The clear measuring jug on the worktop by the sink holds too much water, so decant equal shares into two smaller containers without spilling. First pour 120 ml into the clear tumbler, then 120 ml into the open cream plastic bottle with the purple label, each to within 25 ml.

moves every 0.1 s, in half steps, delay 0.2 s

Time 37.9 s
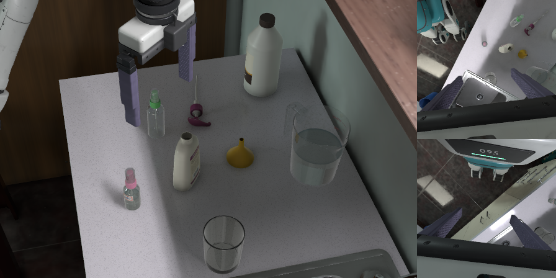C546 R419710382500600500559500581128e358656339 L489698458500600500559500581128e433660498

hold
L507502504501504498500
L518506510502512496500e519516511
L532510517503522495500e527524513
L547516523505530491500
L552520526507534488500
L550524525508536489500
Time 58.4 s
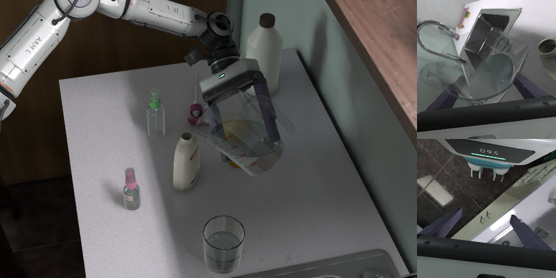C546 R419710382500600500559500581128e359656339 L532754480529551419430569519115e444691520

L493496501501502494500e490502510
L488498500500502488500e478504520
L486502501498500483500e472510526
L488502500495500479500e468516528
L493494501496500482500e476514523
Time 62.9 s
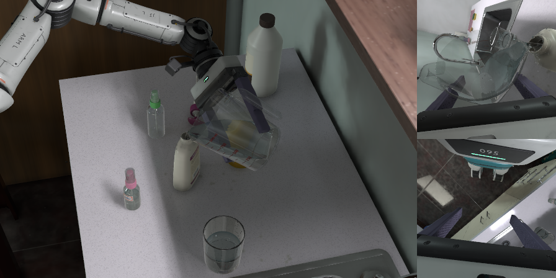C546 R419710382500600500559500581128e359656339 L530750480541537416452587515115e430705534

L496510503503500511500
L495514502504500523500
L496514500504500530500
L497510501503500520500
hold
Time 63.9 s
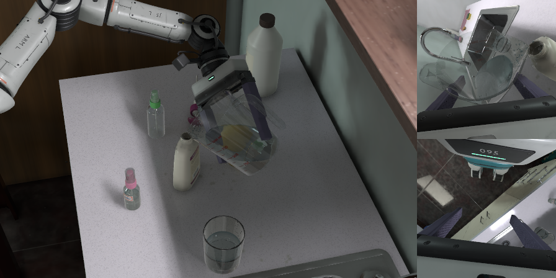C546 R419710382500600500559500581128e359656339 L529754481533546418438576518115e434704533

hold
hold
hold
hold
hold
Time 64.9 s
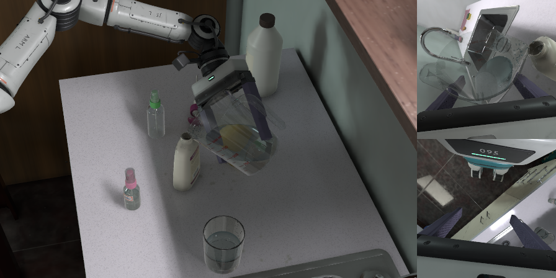C546 R419710382500600500559500581128e359656339 L529754481533546418438576518115e434704532

hold
hold
hold
hold
hold
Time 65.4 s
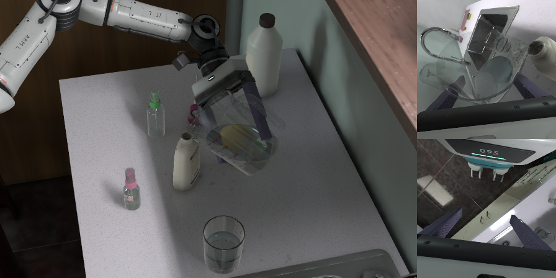C546 R419710382500600500559500581128e359656339 L529754481533546418438576518115e434704532

hold
hold
L504496500501492503500
L510494503502486505500
L517490507501478510500
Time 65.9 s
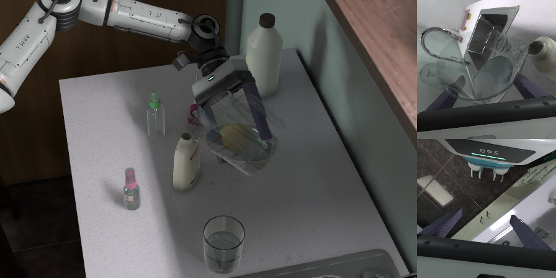C546 R419710382500600500559500581128e359656339 L529754481534547419436575517115e433704533

L521488507501472514500
L523486508500470516500
L523486508499468518500
L522484510498468517500
L520484509496468516500
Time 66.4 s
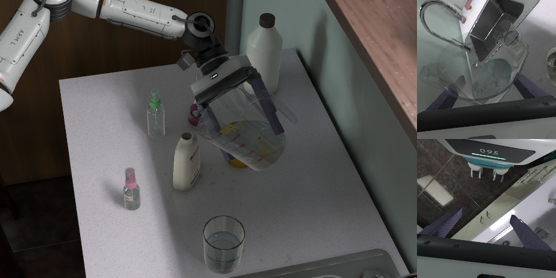C546 R419710382500600500559500581128e359656339 L535752483547554430424565499115e431696531

L522482510496468516500
L522482510496468516500
L520482509494470515500
L520482509492470514500
L520482509492468514500
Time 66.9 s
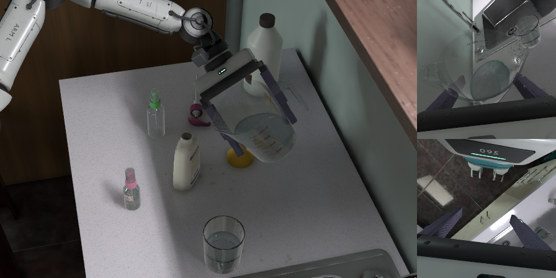C546 R419710382500600500559500581128e359656339 L541748485557560443419552473115e431686526

L520484509492468514500
L520482509492468511500
L520482509490468510500
L518484508490468510500
L518484508490468510500
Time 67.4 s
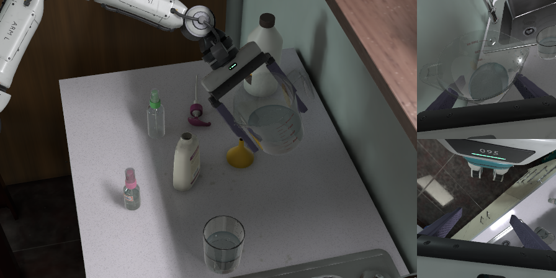C546 R419710382500600500559500581128e359656339 L547744487564563457426538445115e433676518

L518486508490468510500
L520484509488468509500
L519486511487468507500
L519486511488466505500
L518488508488466505500
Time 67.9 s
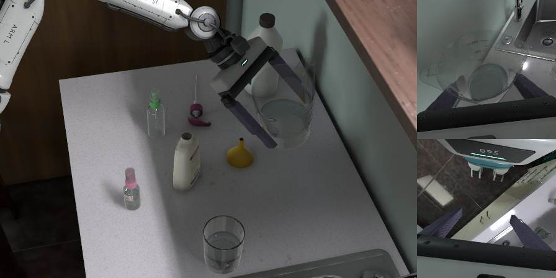C546 R419710382500600500559500581128e359656339 L553741490569566471444524421115e436668508

L518488508488468505500
L519490511488468505500
L519492511489466503500
L518494508489466503500
L518496510488466500500e517496464
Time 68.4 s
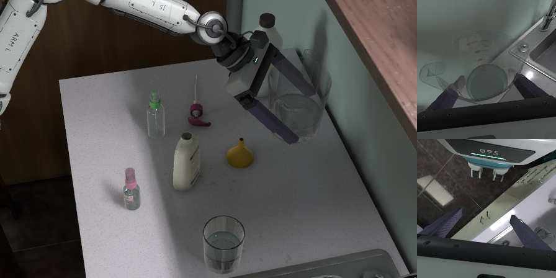C546 R419710382500600500559500581128e359656339 L559739492573567486472511405115e441663494

L518498512489466499500e513504484
L518500512491466500500e515506490
L518500510493468501500e516506488
L514504508494470499500e517508489
L513508509496470498500e520512488
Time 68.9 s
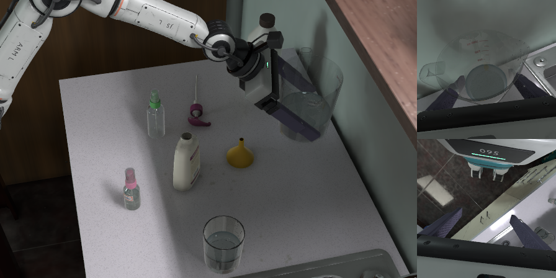C546 R419710382500600500559500581128e358656339 L564740495574567504503503400115e446663487

L517512511498468499500e525514484
L518518512500464500500e533520477
L518526512501464498500e539526471
L516540513499464497500e543532464
L514554512499464497500e548540458
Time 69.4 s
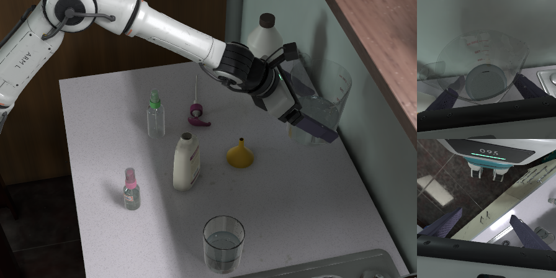C546 R419710382500600500559500581128e358656339 L569746498569567526534502406115e454668481

L513570509501470498500e550550468
L511584506500484500500e543554492
L507584504498494499500e534552512
L504572502e524544518
L500554500e519536520
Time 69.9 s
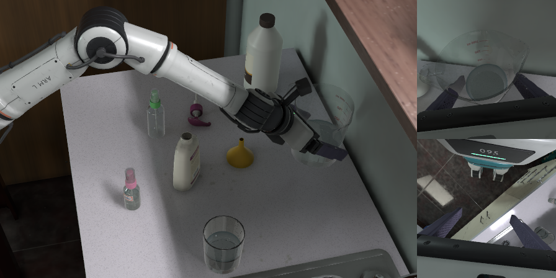C546 R419710382500600500559500581128e358656339 L573766500562567541554501416115e466682476

L498536499e510524515
L498520499e509516509
L498508499e502508508
L498504499e501506510
L497502501e502506513
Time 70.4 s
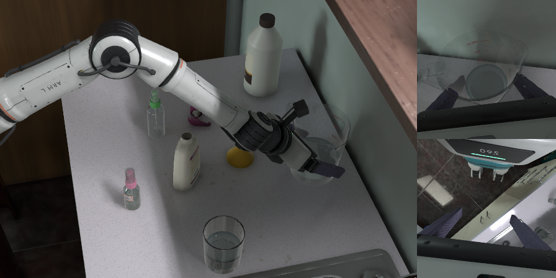C546 R419710382500600500559500581128e359656339 L573776500563567540553501415115e469689480

L498500499
hold
L498498499
hold
hold
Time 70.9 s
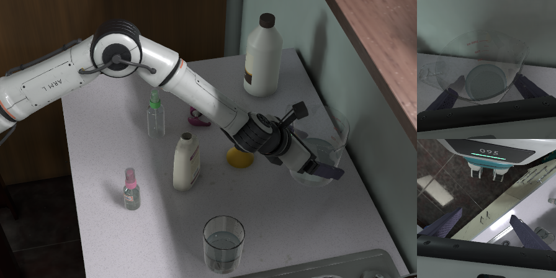C546 R419710382500600500559500581128e359656339 L573777500563567540553501415115e469689481

hold
L500500500500500500513
hold
hold
hold
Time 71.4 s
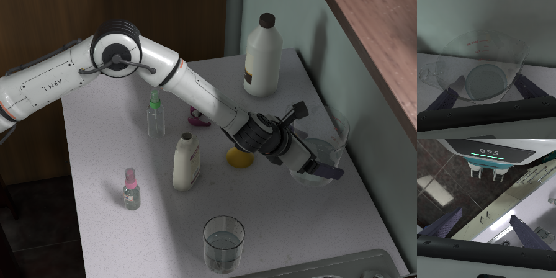C546 R419710382500600500559500581128e359656339 L573777500563567540553500415115e469690481

hold
hold
hold
L493494496
L486484492e490486515
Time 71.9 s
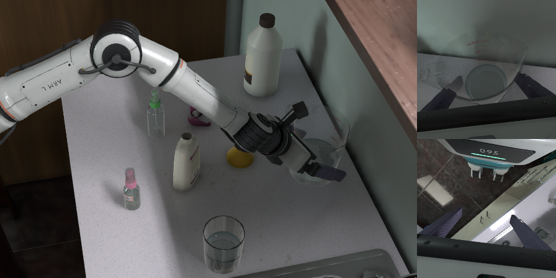C546 R419710382500600500559500581128e359656339 L573777500563567540553501415128e469690481

L474470486e478476531
L461458479e471470541
L455446471e465468547
L453442470e463468539
L455442471e465468526
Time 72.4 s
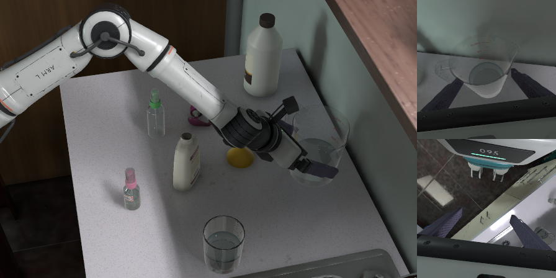C546 R419710382500600500559500581128e359656339 L565768495563567540553500415128e462683490

L457446474e468476528
L468456480e478486524
L481470489
L494484494
hold
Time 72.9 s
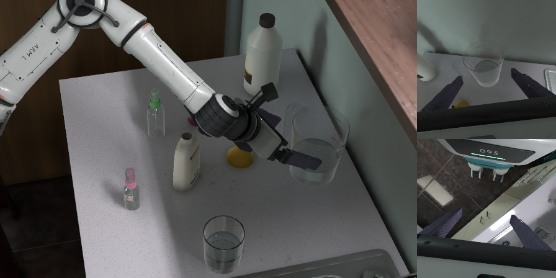C546 R419710382500600500559500581128e359656339 L555755489563567540553500415128e455676496

L500500500
hold
hold
hold
hold
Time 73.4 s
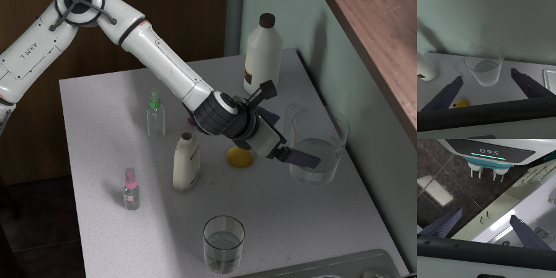C546 R419710382500600500559500581128e359656339 L555754489563567540553501415128e454676496

L502502501
hold
L500502500
hold
hold
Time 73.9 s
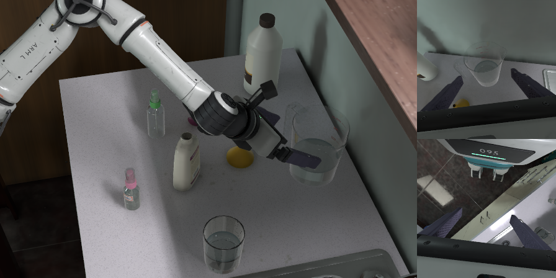C546 R419710382500600500559500581128e359656339 L555754489563567540553500415128e454676496

hold
hold
hold
hold
hold
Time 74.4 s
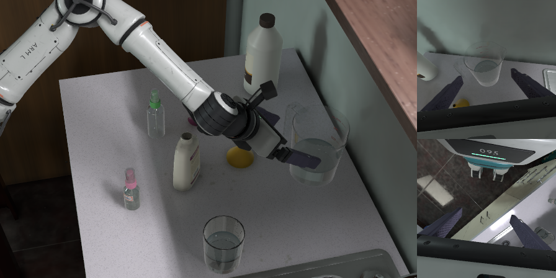C546 R419710382500600500559500581128e359656339 L555754489563567540553501415128e455676496

hold
hold
hold
hold
hold
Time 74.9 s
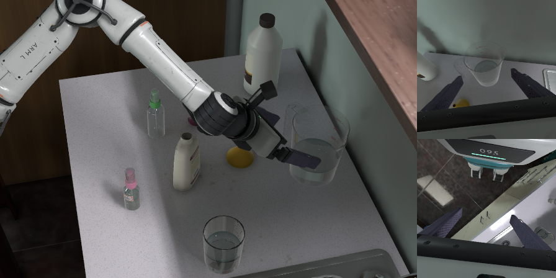C546 R419710382500600500559500581128e359656339 L555754489563567540553501415128e455676496

hold
hold
hold
